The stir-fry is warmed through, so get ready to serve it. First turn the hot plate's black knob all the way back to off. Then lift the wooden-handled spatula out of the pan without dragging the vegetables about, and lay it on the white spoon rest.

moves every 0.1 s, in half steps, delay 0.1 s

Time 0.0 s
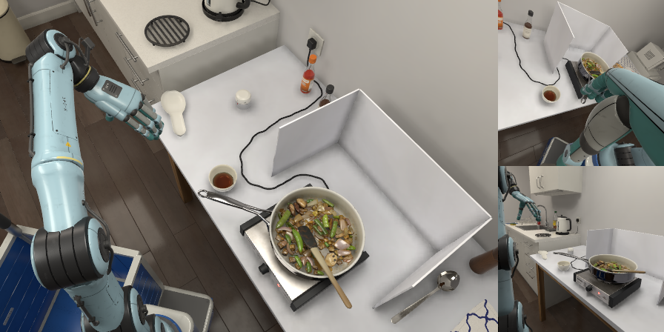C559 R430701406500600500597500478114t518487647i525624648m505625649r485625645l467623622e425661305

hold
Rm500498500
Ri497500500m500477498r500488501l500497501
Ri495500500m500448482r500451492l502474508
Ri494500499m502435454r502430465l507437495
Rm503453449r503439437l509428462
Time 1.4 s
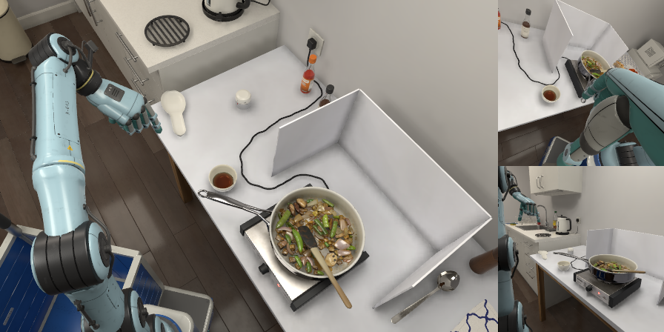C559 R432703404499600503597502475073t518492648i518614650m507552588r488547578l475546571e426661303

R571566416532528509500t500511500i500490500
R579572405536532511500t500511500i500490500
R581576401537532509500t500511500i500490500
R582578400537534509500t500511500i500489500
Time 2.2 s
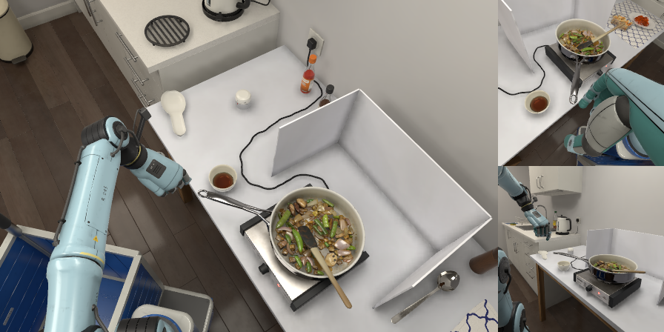C559 R455726378497591541583525450035t518519648i518591649m507552588r488547578l475546571e433660261

R581582401537534509500t500510499i501484498m500500497r500501497l500501498
R581580401536534508500t499500500i500499500m501500500r500501500l500501500
R578582401536534508500t500502500i500499500m500500501r500500501
R578582401534534509500i499507501l500499501
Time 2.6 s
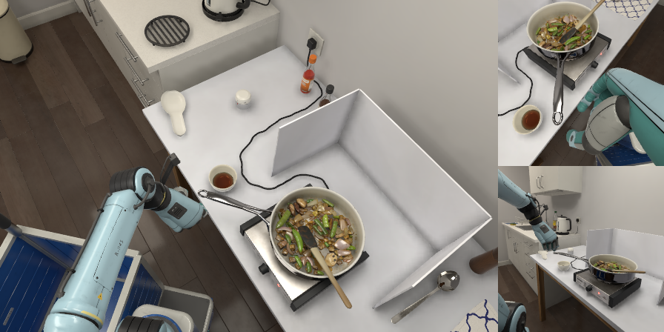C559 R469739363501581559571541443025t518525648i518583649m508552587r488548577l474547570e426666240

R576580405534532509500
R574576409533532507500
R570570414530530507500l501500500
R565566420529530505500e370544521
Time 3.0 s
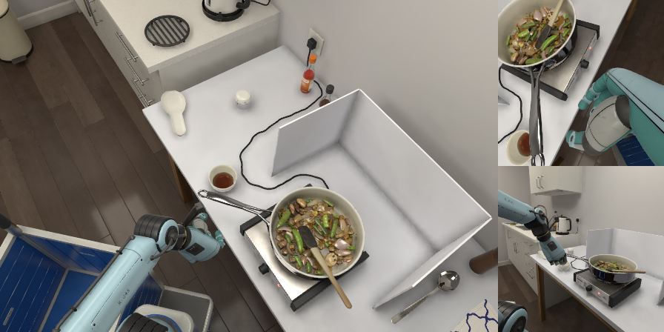C559 R482752347509567574557557441027t518524648i518588649m507552588r488548579l474546571e404674229

R562564423528528507500e372546547
R560562427528526507500e379548569
R558560431525524506500e393540594
R558558431525524506500e411538611
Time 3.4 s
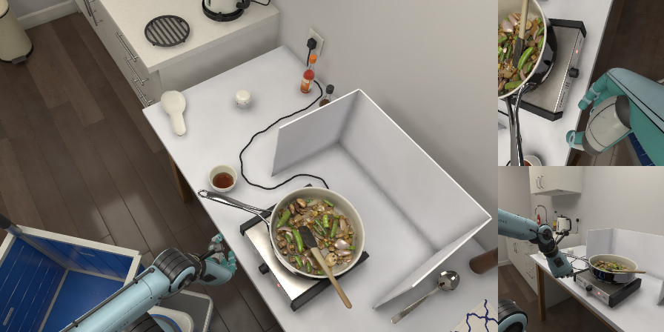C559 R491761337516556581547568444028t518524648i518588649m507552588r488548579l475546571e388680235

R559558432525524506500e432530625
R559558432525526506500
R559556432525526506500
R554554436524524505500
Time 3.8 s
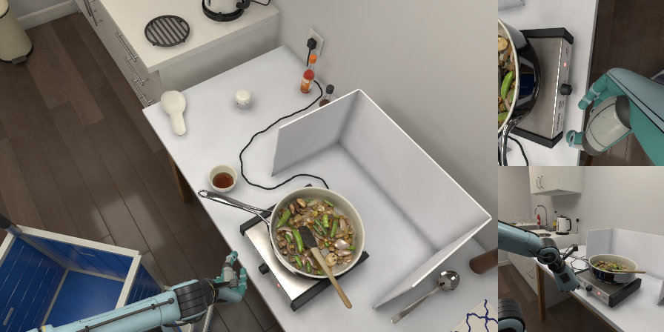C559 R500770327525545586537577448028t518524648i518588649m507552588r488548579l475546571e376685254

R548548441521522504500
R539540453517518502500
R529530465512514503500
R517518479
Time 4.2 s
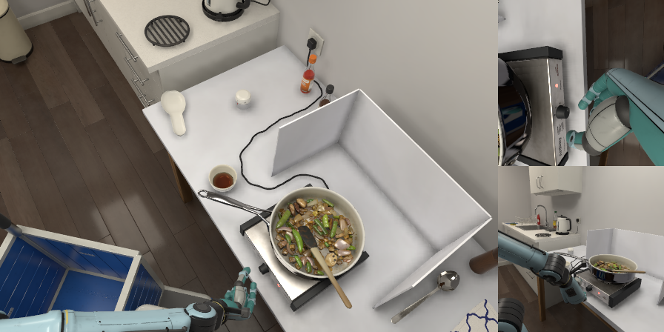C559 R508777318533536587530584454028t518524648i518588649m507552588r488548579l475546571e377687272

hold
hold
hold
hold
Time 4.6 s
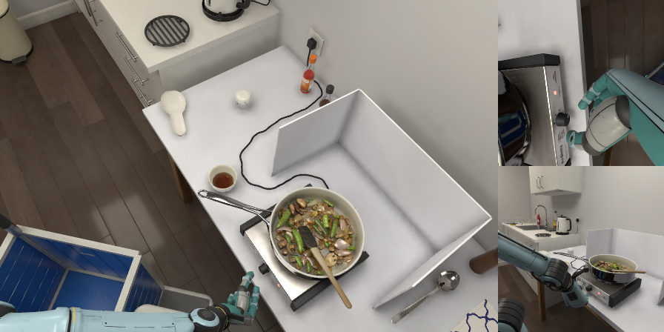C559 R509778316536534587528585455028t518524648i518588649m507552588r488548579l475546571e379687276

R509508508498496501500i500499500
R519516518498494504500t500504501i500495500
R531524531496490505500t500503500i500496499
R537530539496488505500t501512498i501488497m500500497r500501497l500501498
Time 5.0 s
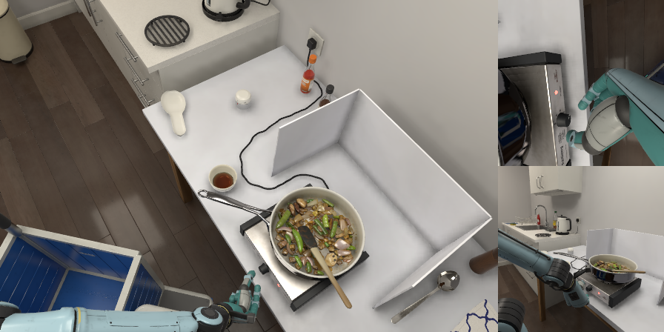C559 R511780318533535587528585455025t518526648i518585649m507552588r488548579l475546571e382686275

R534528542t500501500i500498500m500501500r500501500l500501500
R526524541500494503500t500504500i500496500m500501500r500500499
R517518535t500509499i501492499m500500498r500500498l500500498
R511512527t499498500i499502500m500500501r500500501l500499501
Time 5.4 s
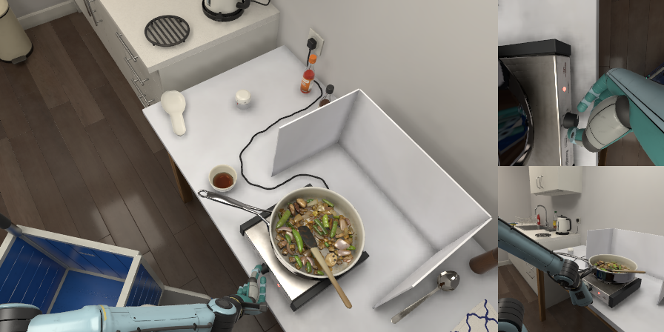C559 R516784324528537588528585455017t518531648i518580649m507552587r488548578l475547570e395682273

R505508516i499505501
Rt500493501i499508502r500500502
Ri499503501
Rt500499500
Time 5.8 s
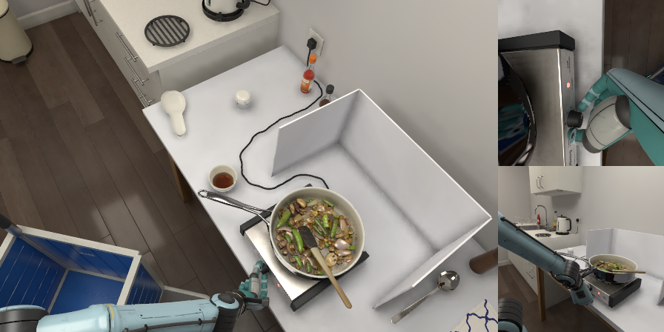C559 R517786327528537589528585456021t518529648i518583649m507552588r488548578l474546571e399681272

Ri500499500
hold
Rt500502500i500497499
Rt500504500i500493499
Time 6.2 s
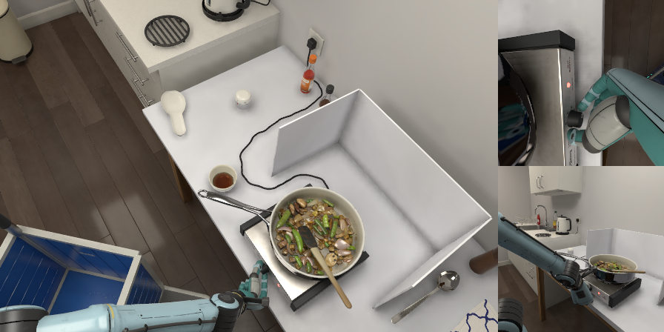C559 R517786327528537589528585456022t518528648i518583650m507552588r488548578l474546571e399681272

Ri500494500
Rt500504500
Rt500503500i500496500
Rt500500501i500495500
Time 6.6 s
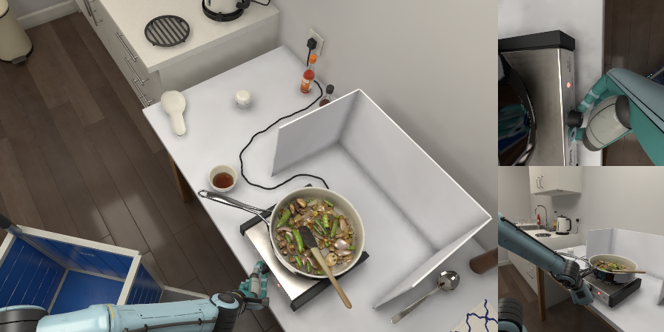C559 R517785327528537589528585456015t518532648i518577649m507552588r488548578l474546571e399681272

Rt500498500i500494500
Rt500505499i500495499l501500499
Rt501513497i502488496m500500497r500500497l501501497
Rt502521494i504481492m500500496
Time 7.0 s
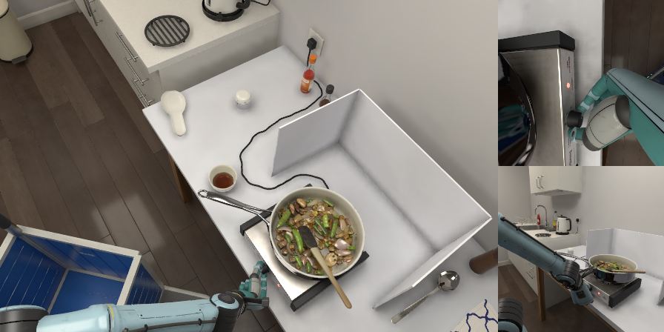C559 R517786327528537589528585456013t518532648i518575650m507552588r488548578l475546571e399681272

Rt502521494i504480492r500500496l501500497
Rt502522494i503479493m500500496r500500497l501500497
Rm500500496r500500497
Ri503479493r500500497l500501497
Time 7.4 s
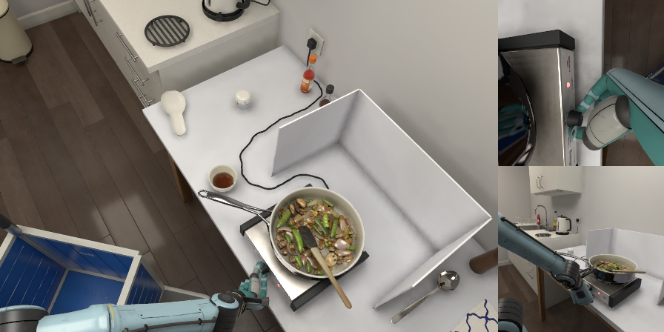C559 R517786327528537589528585456011t518534648i519574649m507552583r488548574l475547567e399681272

Rm500500496r500501497l500500497
hold
Rm500500496r500501497l500501497
hold
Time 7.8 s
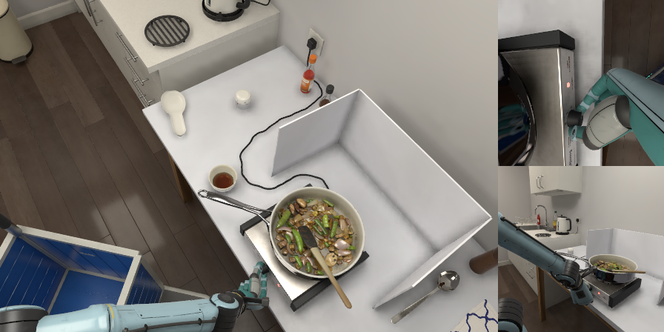C559 R517786327528537589528585456011t518534648i519574649m508553579r489549571l475547564e399681272

Rm500500497r499501497
Rm500501497l500501499
hold
Rr500502499l500501499
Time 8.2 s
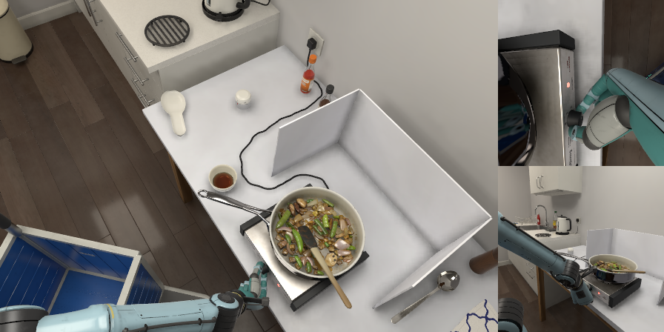C559 R517786327528537589528585456012t518534648i519574649m508553575r488550568l474549561e399681272

hold
hold
R501498502492500496500
R500496503483500491500
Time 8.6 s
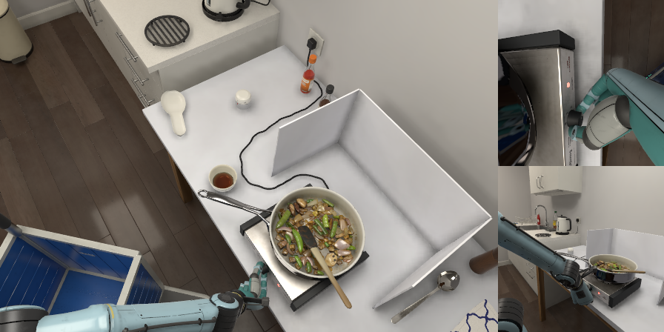C559 R517786327528537589528585455012t518534648i519574649m508554574r488551567l474550561e399681272

R498496501474500485500
R497494502467500480500
R498494504470500480500e524448472
R498494504474498482500t503522493r500500499e525458476
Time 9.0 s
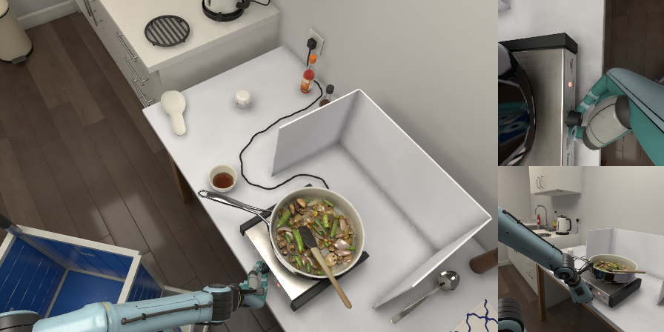C559 R517785327531547582534575444012t518534648i519573649m508553574r488551567l474550561e400677268

R499494506479498483500e516478478
R498494507482498486500e503500475
R496494505479500486500
R498494504474500482500
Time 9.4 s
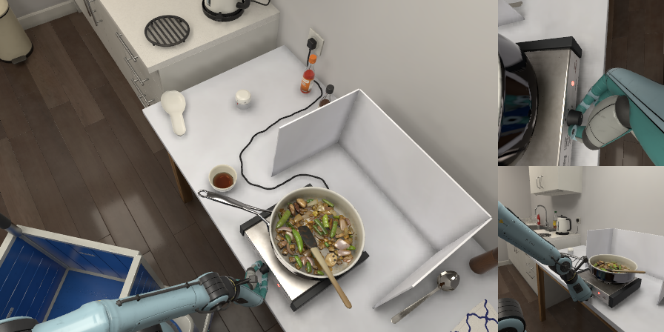C559 R516785327535554576541565435011t519535648i519574649m508553574r488551566l474550560e403672264

R498496504469500479500
R499494506463500475500
R499494506459502473500t500519494e515570441
R499494506458502471500e528574444
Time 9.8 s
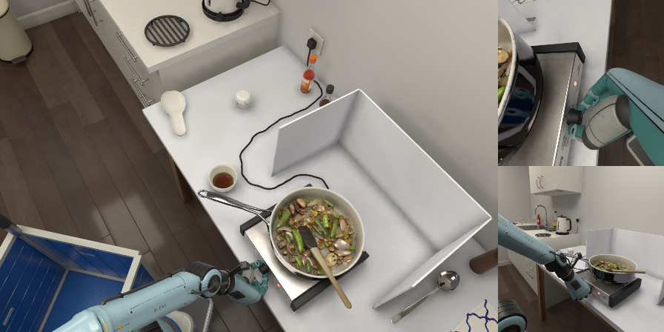C559 R516785328540563567547548426011t520536647i519575650m508553574r488551566l474550560e401680256

R498494507457502470500e537574452
R498496507457500470500e547558469
R498496507457500470500
R497496510457500470500e561526504
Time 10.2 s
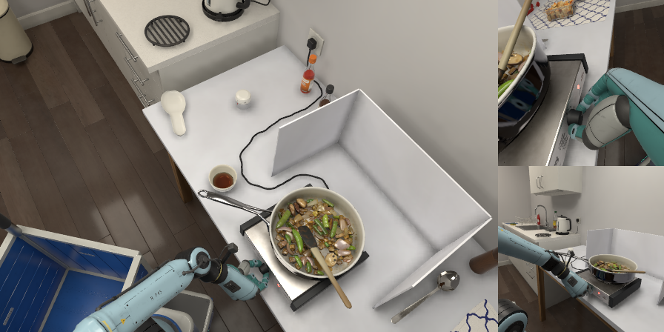C559 R516785328551569551552522418011t519536647i519575650m508553574r488551566l474550560e406690249

R497496510457500470500e558530514
R497496510457500470500e555534519
R496498508455500471500e551534527
R496498508455500471500e547530535
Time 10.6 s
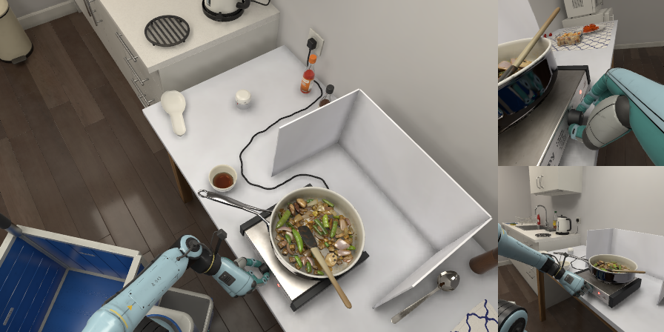C559 R516785328562571534553494416011t518536647i519576650m508553574r488551566l474550560e415695250

R496500508455500471500e544526545
R496500508455500471500e542520551
R494500509455500471500e538516559
R494502509457500473500
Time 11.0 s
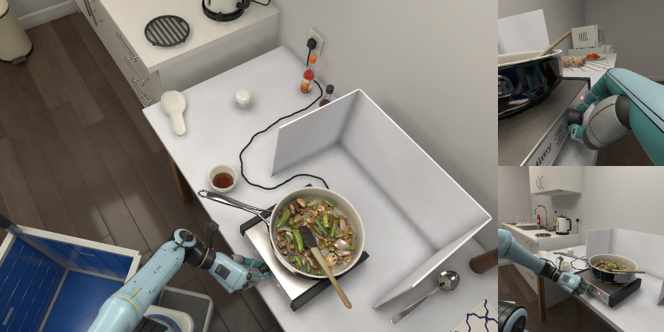C559 R516785328573567517550466421011t518536647i519576650m508553574r488551566l474550560e422699256

R496502508458500471500
R496502508455500471500
R496504508455500471500
R496504508455500471500e530508585
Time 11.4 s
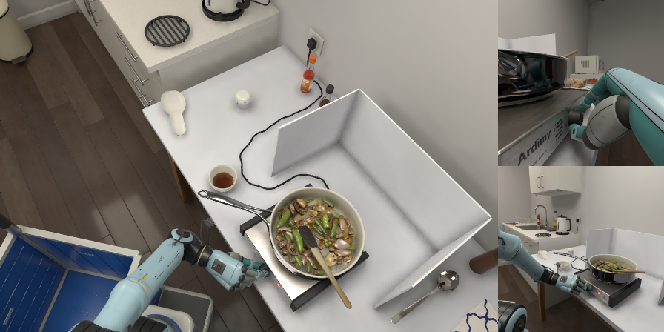C559 R516785328582557502543441432011t518536647i518576650m508553574r488551566l474550560e428701266

R496504508455500471500e529506591
R496506508455500471500e529506594
R496506508455500471500e530510595
R496506505459500473500e529510591
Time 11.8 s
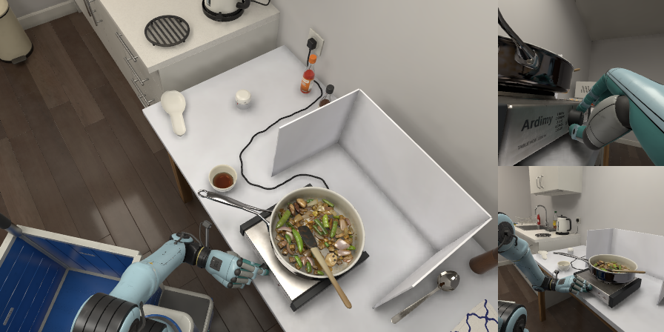C559 R516785329590543490532421448011t518536647i518576650m508553574r488551566l474550560e432702280

R496506505462500476500t504518495e529512584
R496504505467500480500e524512572
R496504505472500483500e522512559
Re516508541
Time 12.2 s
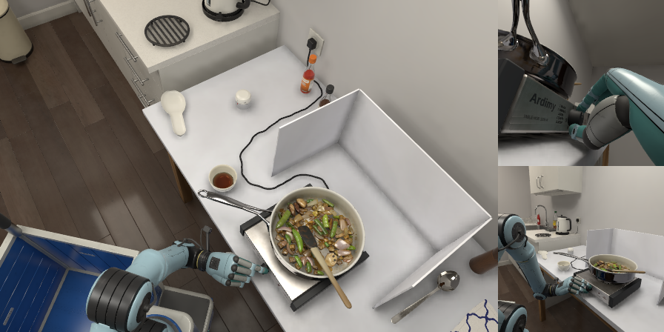C559 R516785329594529483522409465011t518536647i518576650m508553574r488551566l474550560e437703293

hold
hold
hold
hold
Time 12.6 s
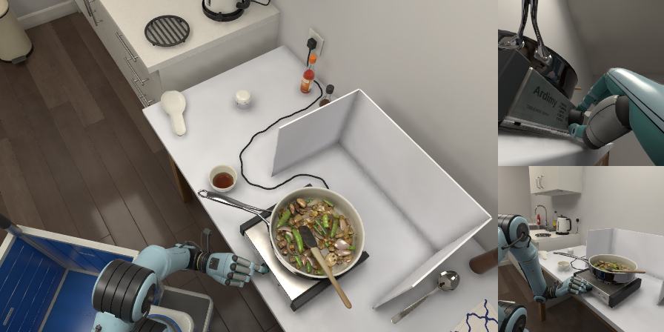C559 R516785329595525482519406470011t518536647i518576650m508553574r488551566l474550560e438704298

R500500500500500500500
hold
hold
hold
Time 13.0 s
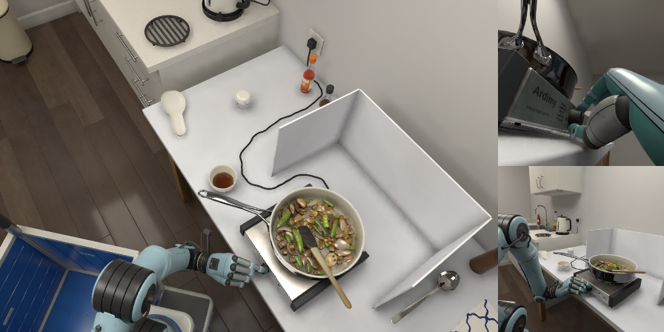C559 R516785329595525483519407470011t518536647i518576650m508553574r488551566l474550560e438704298

Rt501511497i502484495
R500500503497502500500t500503499i500496499
R498500504t500499500i500501500
hold
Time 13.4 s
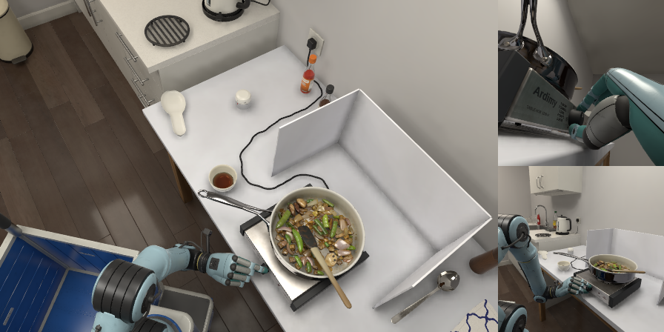C559 R516785329595525483519407470012t517536647i518578650m508553574r488551566l474550560e438704298

R500500500497502500500t501499500
R500500497t501499500i500500499
Rt500496500i500502499
Rt500492500i500506499m500499505r500498504l501498504
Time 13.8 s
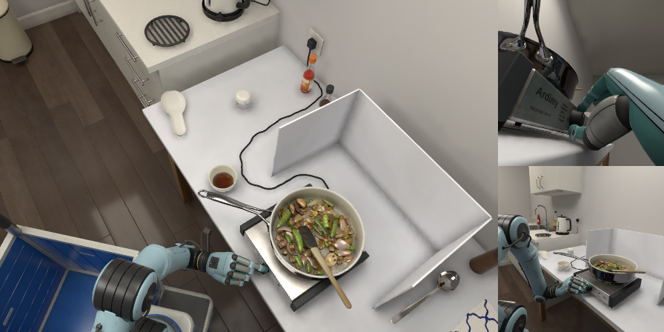C559 R516785330595524482518406471014t518534647i518579650m508553574r488551566l474550560e439704298

R499500498t500494501l500498504
Rt500494501i500502500m500501508r500497505l501498507
Rm500500507r500499506
R496500498501500502500t499494500m500501505
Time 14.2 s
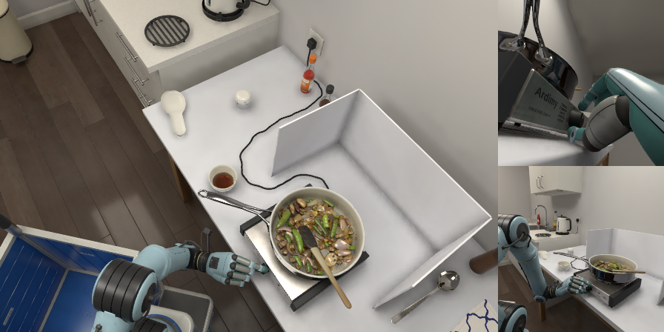C559 R516785329595524482518406471020t518531648i518584649m508553581r488548571l474547566e438704298

R492498496505500504500t499493500r500500505l500500502
R484496495509500506500i500499500m500500503l500500502
R476492495514502509500t499493501l500500502e480488457
R465486494521502514500t499494501r500500502e474482437
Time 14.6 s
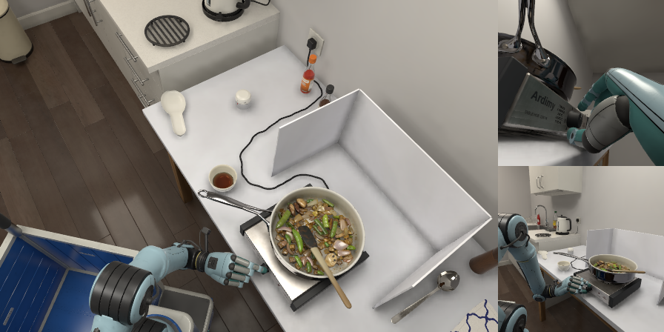C559 R514785329595527483520408468022t518528648i518584649m508553586r488548577l474547569e438703296

R456478491529500518500t499495501m500499502l501499501e470476415
R448472487535500523500t500501500e471468396
R441466482538500527500t500505500
R440460480539500531500
